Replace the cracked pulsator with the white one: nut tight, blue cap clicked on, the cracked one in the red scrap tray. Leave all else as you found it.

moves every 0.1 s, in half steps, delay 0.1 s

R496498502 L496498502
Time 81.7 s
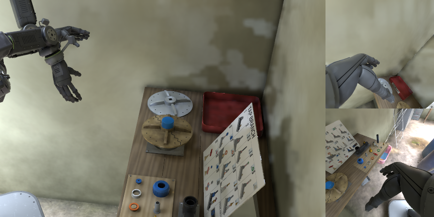C536 R443738597551577538509539409080t513490603i518589604m503590605r489590602l476588586e380679541 L435735676592529475474501404081t513510603i518411604m503411605r489410602l476412586e357668699

E511503
E536512
E567522
E590530
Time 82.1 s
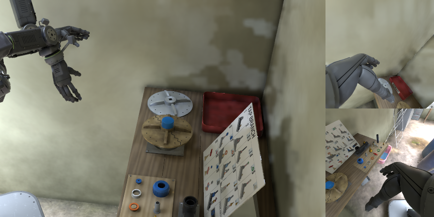C536 R442738597551577538509539409080t513490603i518589604m503590605r489590602l476588586e380679541 L435735676592529475474501404081t513510603i518411604m503411605r489410602l476412586e357668699

E594531
E574524
L497500501
hold
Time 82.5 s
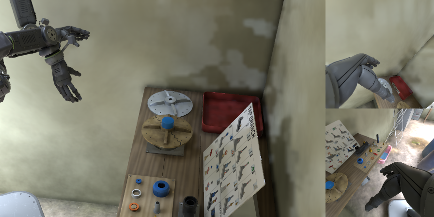C536 R442738597551577538509539409080t513490603i518589604m503590605r489590602l476588586e380679541 L435735676592529475474501404081t513510603i518411604m503411605r489410602l476412586e357668699

hold
hold
hold
hold
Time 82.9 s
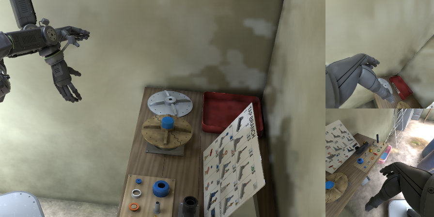C536 R442738597551577538509539409080t513490603i518589604m503590605r489590602l476588586e380679541 L435735676592529475474501404081t513510603i518411604m503411605r489410602l476412586e357668699

hold
R497496501 L497496501
R497488501e500488500 L497486501e500488500
R497474501e500474500 L497474501e501474498
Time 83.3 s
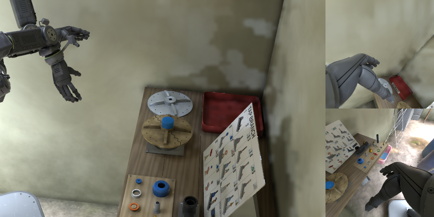C536 R443737597551577538509539409080t513490603i518589604m503590605r489590602l476588586e380679541 L435735676592529475474501404081t513510603i518411604m503411605r489410602l476412586e357668699

R497458501e502458501 L497458501e503458499
R497444501e500450500 L497446501e499448502
R497432501e497446501 L497432501e491442504
R497434501e497446501 L496434502e491442504
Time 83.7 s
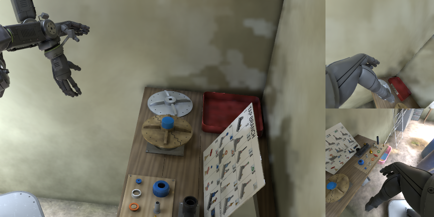C536 R443729597551577538509539409080t513490603i518589604m503590605r489590602l476588586e380671541 L435727676592529475474501404081t513510603i518411604m503411605r489410602l476412586e357660699

R496438502e498446499 L495438501e495444501
R496444502e500446500 L495444501e499446502
R497446501e502446501 L497448501e503448499
R497446501e500446500 L497446501e503448499
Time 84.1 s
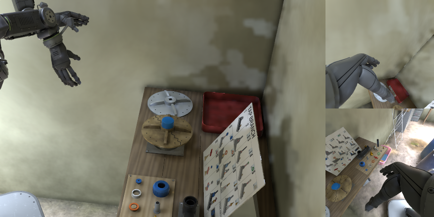C536 R443720597551577538509539409080t513490603i518589604m503590605r489590602l476588586e380662541 L435717676592529475474501404081t513510603i518411604m503411605r489410602l476412586e356651700

R497446501e500446500 L497446501e503446499
R496444500e500446500 L497444501e502446501
R496444500e500446500 L496444502e502446501
R496444502e500444500 L496444502e502446501
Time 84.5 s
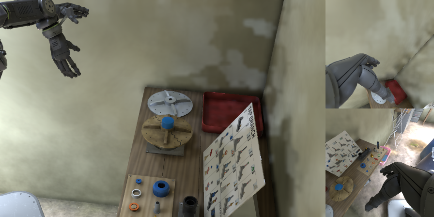C536 R443711597551577538509539409080t513490603i518589604m503590605r489590602l476588586e379654541 L435708676592529475474501404081t513510603i518411604m503411605r489410602l476412586e356642700

R496444502e502444501 L496444502e500446500
R496444502e502444501 L497444501e501446498
R497446501e500446500 L497446501e503446499
R497448501e503446499 L497450501e505448499
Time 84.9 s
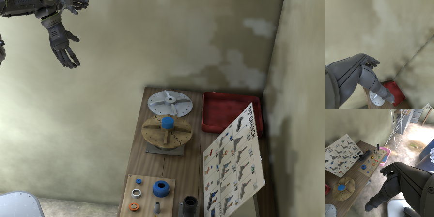C536 R443702597551577538509539409080t513490603i518589604m503590605r489590602l476588586e380644541 L435699676592529475474501404081t513510603i518411604m503411605r489410602l476412586e356633700

R497458501e504446500 L496458500e512450496
R497470501e506460501 L496470502e512464496
L496484502
R496494502
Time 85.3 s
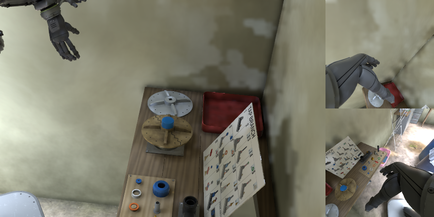C536 R443696597551577538509539409080t513490603i518589604m503590605r489590602l476588586e380637541 L435693676592529475474501404081t513510603i518411604m503411605r489410602l476412586e358627699

hold
hold
hold
hold
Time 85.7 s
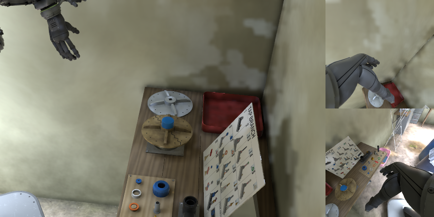C536 R443696597551577538509539409080t513490603i518589604m503590605r489590602l476588586e380637541 L435693676592529475474501404081t513510603i518411604m503411605r489410602l476412586e357626699

B504498498
B511494494
L500500500 B519489490
B527485486
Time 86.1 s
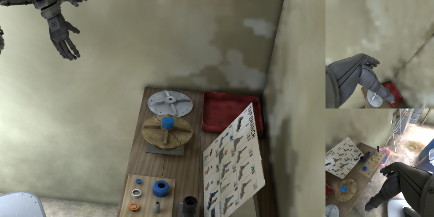C536 R445696596552577537508539408080t513490603i518589604m503590605r489590602l476588586e384637540 L439693675592529474472501404081t513510603i518411604m503411605r489410602l476412586e363626699

B535480482
B542476478
B548473475
B553470472
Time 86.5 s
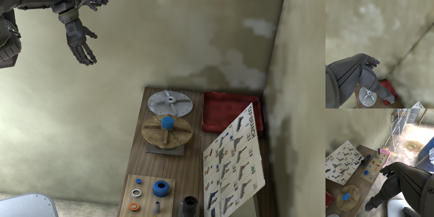C536 R463696587554577534502539408080t513490603i518589604m503590605r489590602l476588586e397637536 L462693666590529468466501406081t513510603i518411604m503411605r489410602l476412586e387626695

B556468470
B558466469
B560466468
B560465468
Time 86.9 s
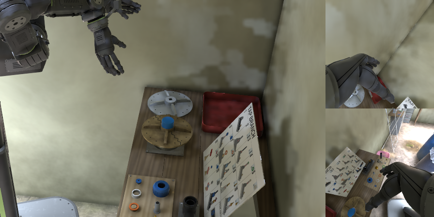C536 R487696573556577529494539408080t513490603i518589604m503590605r489590602l476588586e416637528 L492693652587529460458501409081t513510603i518411604m503411605r489410602l476412586e420626688

B558466469
B556468470
B553470472
B548473475
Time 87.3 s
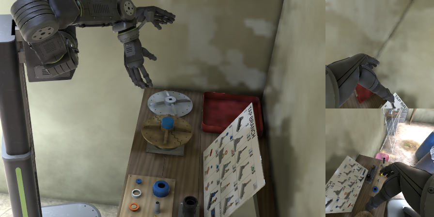C536 R509696557559577524486539409080t513490603i518589604m503590605r489590602l476588586e434637519 L522694635583529453450501413081t513510603i518411604m503411605r489410602l476412586e452626677

B542476478
B535480481
B528484485
B520489489
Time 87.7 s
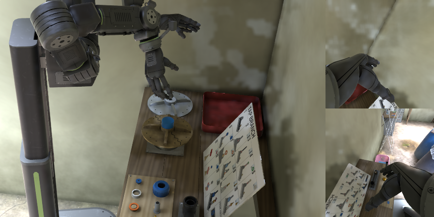C536 R522696546560577521481539410080t513490603i518589604m503590605r489590602l476588586e445637512 L539694623580529448445501416081t513510603i518411604m503411605r489410602l476412586e472626669

B512493494
hold
hold
hold
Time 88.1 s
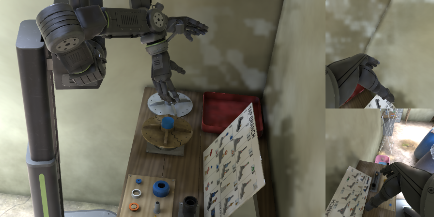C536 R524696544560577520480539410080t513490603i518589604m503590605r489590602l476588586e447637510 L542693621580529447444501417081t513510603i518411604m503411605r489410602l476412586e475626668

hold
hold
hold
hold
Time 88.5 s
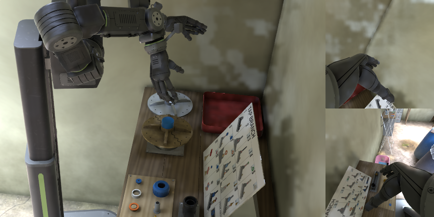C536 R524696544560577520480539410080t513490603i518589604m503590605r489590602l476588586e448637510 L542693621580529447445501417081t513510603i518411604m503411605r489410602l476412586e476626668

hold
hold
hold
hold
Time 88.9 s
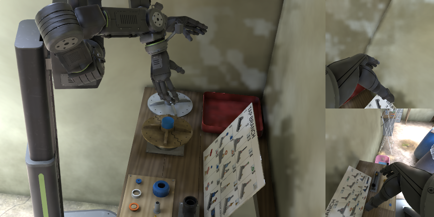C536 R524696544560577520480539410080t513490603i518589604m503590605r489590602l476588586e447637510 L542693621580529447444501417081t513510603i518411604m503411605r489410602l476412586e476626668

hold
hold
Lm500503500
Li498500500m500520498r500513501l500504502
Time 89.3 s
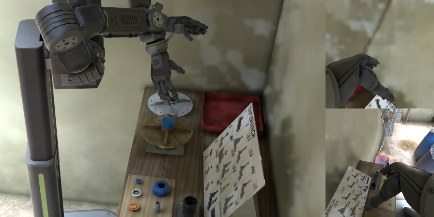C536 R525696544560577520480539410080t513490603i518589604m503590605r489590602l476588586e447637510 L542693621580529447444501417081t513510603i518411604m503411605r489410602l476412586e476626668

Li496500500m501543483r500537494l502524506
Li496500500m502547463r502553471l505549493
Li497500500m501530463r502541456l506550469
Lm501511477r502520464l504530460
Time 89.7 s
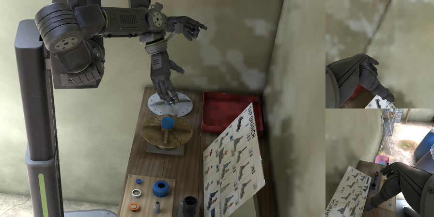C536 R524696544560577520480539410080t513490603i518589604m503590605r489590602l476588586e447637510 L542693621580529447444501417062t513510603i514411604m505461573r491463577l481460580e476626668

hold
Lm500501495l500500490
Lr500500496l500499496
Lr500500498l501500498
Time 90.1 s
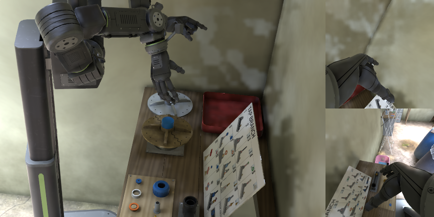C536 R524696544560577520480539410080t513490603i518589604m503590605r489590602l476588586e447637510 L542693621580529447444501417061t513511603i513411604m505463563r491467559l482468552e476626668

Ri501500500r500487501l500496502 Lr500500498
Ri502500500m501500500r500463494l502476506 Lr500500499
Rm502500500r502447471l505451493
Rr502458456l506450469
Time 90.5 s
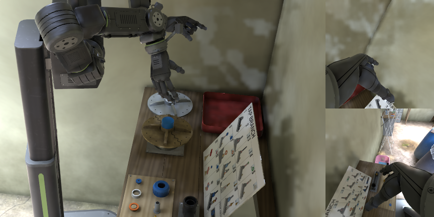C536 R524696544560577520480539410080t513490603i519589604m504590605r489553595l478562591e447637510 L542693621580529447444501417061t513511603i513411604m505463562r492467557l483468550e476626668

Rr502482463l504471462 Lr500499499
Rr501497482l501493471
Rl500500490
Rr500500496l501500495
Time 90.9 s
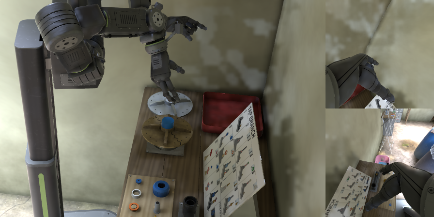C536 R524696544560577520480539410080t513489603i520589604m505590605r492534559l482533553e447637510 L542693621580529447444501417061t513511603i513411604m505463562r492466556l483468550e476626668

L498502501498500501500
Rr500500498l500500498 L499510498492498506500
Rr500500499 L502526492484494517500e528516511
L504544484473490529500e549532519
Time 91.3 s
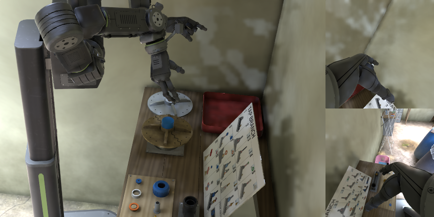C536 R524696544560577520480539410080t513489603i520589604m505590605r492534556l482532550e447637510 L542695620579530447445496416061t513511603i513411604m505463562r492466556l483468550e477627668

L503564476462484540500e568546526
L501582467451478552500e583564533
L495598458440472566500e594582538
L485608449431466578500e600602546
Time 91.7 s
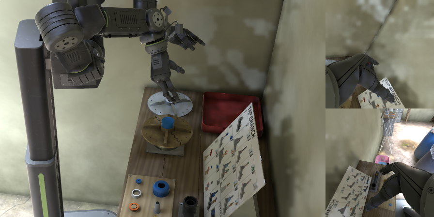C536 R524696544560577520480539410080t513489603i520589604m505590605r492534556l482532550e447637510 L543708615576538447461462416061t513511603i513411604m505463562r492466556l483468550e490637673

L475610441424460591500e601622552
L464608434419454600500e597642553
L457598430415448610500e585660557
L455584428413442618500e571676555
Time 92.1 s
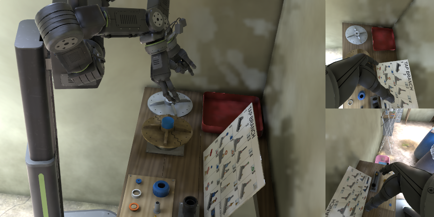C536 R524696544560577520480539410080t513489603i520589604m505590605r492534556l482532550e447637510 L538726605565553445514421440061t513511603i513411604m505463562r492466556l483468550e506658681

L460568431412438623500e553688555
L471550440413434626500e533696551
L486536454418432625500e510692554
L503528470423432622500e492686545
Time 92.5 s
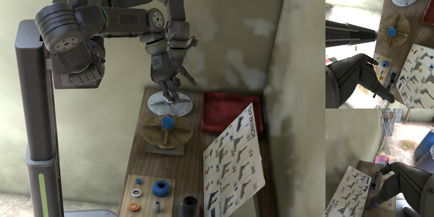C536 R524696544560577520480539410080t513489603i520589604m505590605r492534556l482532550e447637510 L532736593545563437579439496061t513511603i513411604m505463562r492466556l483468550e513688689

L520524486428432615500e474674541
L534526502436436606500e463656535
L542528516445442594500e456634529
L543530526454448582500e453614524
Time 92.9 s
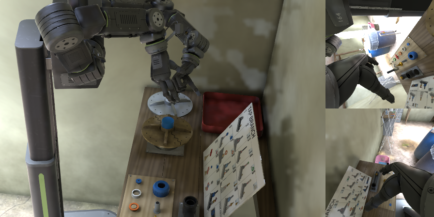C536 R524696544560577520480539410080t513489603i520589604m505590605r492534556l482532550e447637510 L536741592530562427591503541061t513511603i513411604m505463562r492466556l483468550e508714695

L538530529464456566500
L532526530472466549500
L520520521482478533500
L511512513
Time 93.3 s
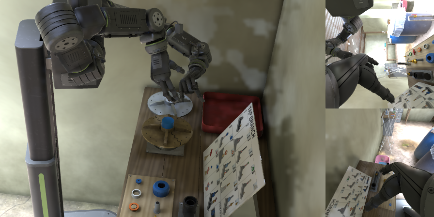C536 R524696544560577520480539410080t513489603i520589604m505590605r492534556l482532550e447637510 L542745596526558423574539555061t513511603i513411604m505463562r492466556l483468550e502727698

hold
L500500502498498501500
hold
hold
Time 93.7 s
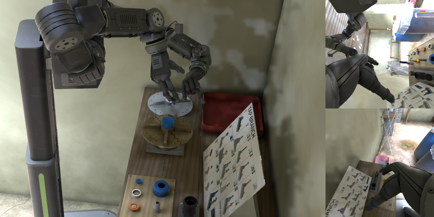C536 R524696544560577520480539410080t513489603i520589604m505590605r492534556l482532550e447637510 L543746596526557422571543556061t513511603i513411604m505463562r492466556l483468550e501728698

hold
hold
hold
L495498503
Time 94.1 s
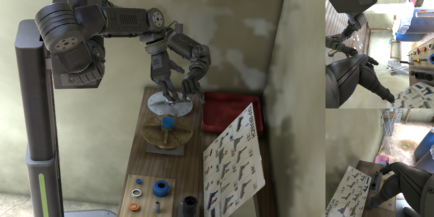C536 R524696544560577520480539410080t513489603i520589604m505590605r492534556l482532550e447637510 L543746597526557422571543556061t513511603i513411604m505463562r492466556l483468550e501728698

L493496503
hold
hold
hold
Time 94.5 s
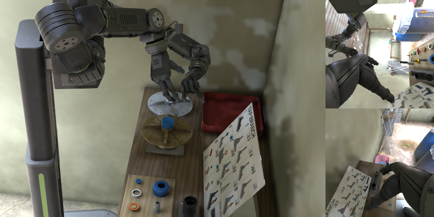C536 R524696544560577520480539410080t513489603i520589604m505590605r492534556l482532550e447637510 L543745597526557422571543556061t513511603i513411604m505463562r492466556l483468550e501728698

hold
hold
L495500495497496503500
L491500484489488512500
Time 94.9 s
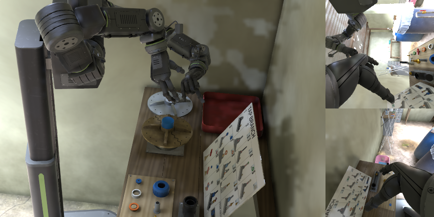C536 R524696544560577520480539410080t513489603i520589604m505590605r492534556l482532550e447637510 L543745596526557422571543556061t513511603i513411604m505463562r492466556l483468550e501728698

L486498470481478522500
L482496461469464536500e459568491
L479492458460452550500e441590488
L481490465450440564500e419606485
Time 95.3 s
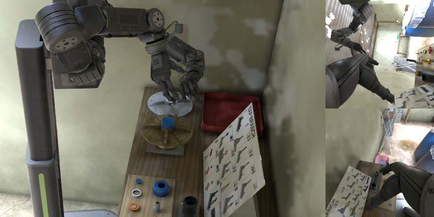C536 R524696544560577520480539410080t513489603i520589604m505590605r492534556l482532550e447637510 L541745590530551419552562559061t513511603i513411604m505463562r492466556l483468550e496737697

L488492481443430579500e399612483
L496498507438422592500e377614480
L502514537437414604500
L501534568435410614500
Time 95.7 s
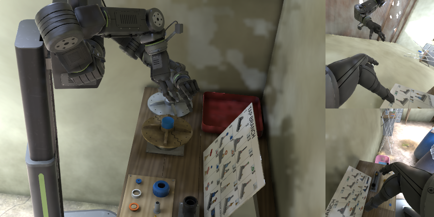C536 R524696544560577520480539410080t513489603i520589604m505590605r492534556l482532550e447637510 L540744589542542419491590542061t513511603i513411604m505463562r492466556l483468550e479754695

L492560595438408619500e328586473
L477584616440406619500e320568471
L458600630446408617500e324546472
L438608634452412610500e330528471
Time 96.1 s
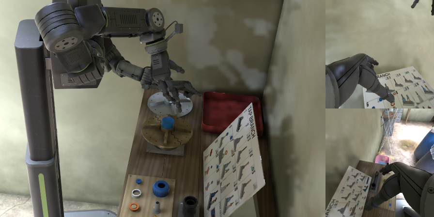C536 R524696544560577520480539410080t513489603i520589604m505590605r492534556l482532550e447637510 L538755606551548429425566490061t513511603i513411604m505463562r492466556l483468550e451766691

L421608628461418600500e344512474
L412598613470428587500e364500477
L410582594477440573500e388492480
L424562573483452556500e415490485
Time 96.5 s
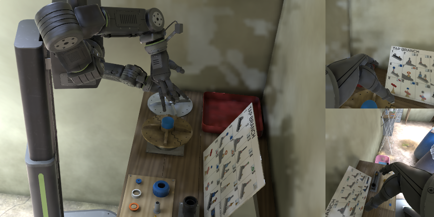C536 R524696544560577520480539410080t513489603i520589604m505590605r492534556l482532550e448637510 L525772626551561439417516447061t513511603i513411604m505463562r492466556l483468550e428767688

L444540549491468537500
L467522525495482519500
hold
hold
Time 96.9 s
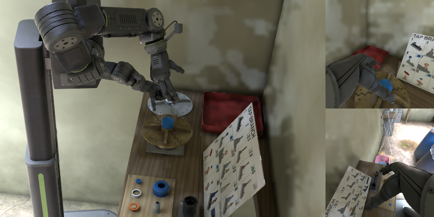C536 R524696544560577520480539410080t513489603i520589604m505590605r492534556l482532550e448637510 L518778632549567443424500435061t513511603i513411604m505463562r492466556l483468550e420766687

hold
hold
hold
hold
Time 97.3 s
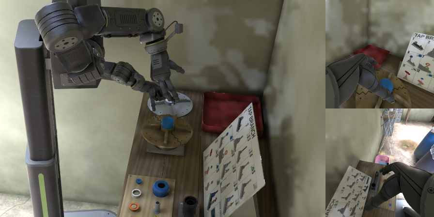C536 R524696544560577520480539410080t513489603i520589604m505590605r492534556l482532550e448637510 L518778632549567443424500435061t513511603i513411604m505463562r492466556l483468550e420766686

L504520499t500496501i500504501
L510542494t500490501i500509501
L514560491500500502500t500489501
L515566487t500494500i500507500
